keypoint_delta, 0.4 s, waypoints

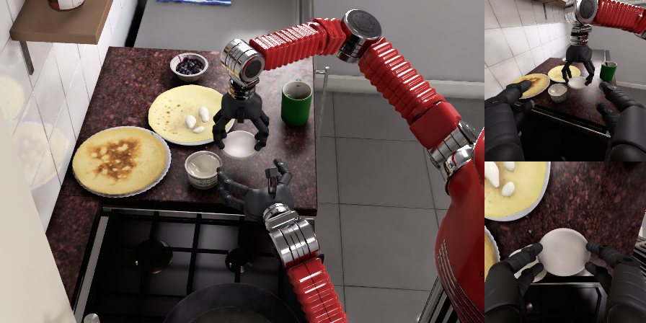R 13 1071 1081, 0 100 -1, 100 0 -5, 66, tips 18 -42 147, 18 40 146, -18 40 146, -18 -45 147. L 30 956 861, -31 27 91, 95 10 29, 104, tips 18 60 147, 18 -60 146, -18 -60 147, -18 59 147. Camera 2066, 1 73 69, 100 -1 0

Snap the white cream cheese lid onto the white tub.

R451502476515500499485500501t500502500i500493500m500495500r500510500 L500500500505500501496500499t500501500i500500500m500500500r500500500
